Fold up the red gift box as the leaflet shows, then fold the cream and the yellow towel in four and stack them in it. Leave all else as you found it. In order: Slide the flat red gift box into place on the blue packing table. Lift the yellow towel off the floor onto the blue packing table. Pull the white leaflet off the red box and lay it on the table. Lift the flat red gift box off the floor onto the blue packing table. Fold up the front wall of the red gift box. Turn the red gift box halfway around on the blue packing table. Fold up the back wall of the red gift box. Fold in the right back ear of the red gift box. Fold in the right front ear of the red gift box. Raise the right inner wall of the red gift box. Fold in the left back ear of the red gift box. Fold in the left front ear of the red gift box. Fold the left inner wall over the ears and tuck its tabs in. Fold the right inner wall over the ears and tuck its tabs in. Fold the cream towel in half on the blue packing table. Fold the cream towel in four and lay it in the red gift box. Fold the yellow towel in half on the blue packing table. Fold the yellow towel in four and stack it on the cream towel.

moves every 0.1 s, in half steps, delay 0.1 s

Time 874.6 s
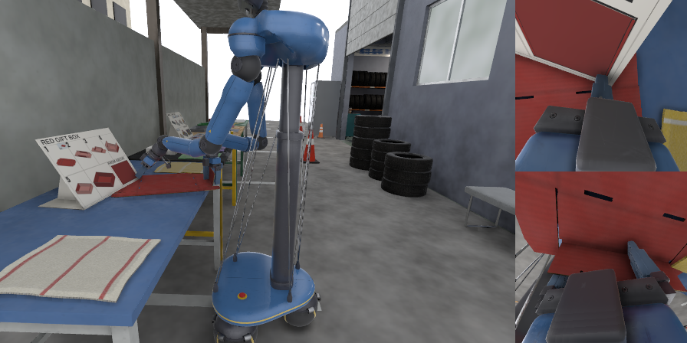C516 R442609589497600499432498573094e502563642 L346605588437578494491500600000e449552548

hold
hold
L478500495
L475500494
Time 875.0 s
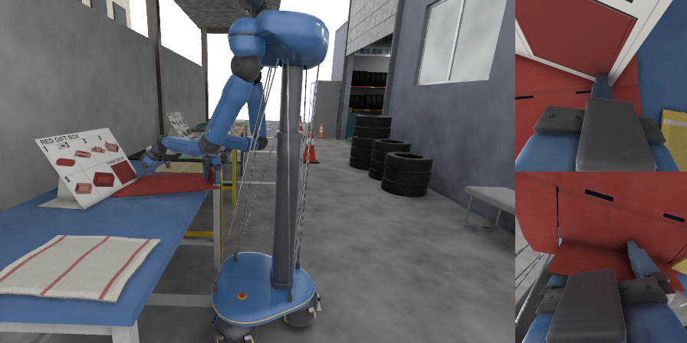C516 R441609589497600499431498573094e502563642 L345605588437578494491500600000e448551548

L472500494
L470500493500500504500
hold
hold
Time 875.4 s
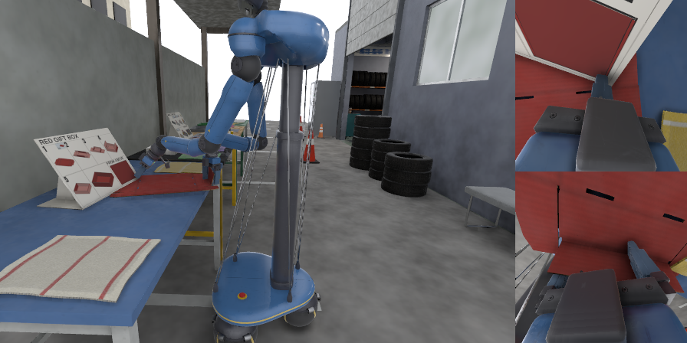C516 R441609589496600499431498572094e502563642 L345605588437578494492500600000e448551548

hold
R519508507
R519510507
hold
hold
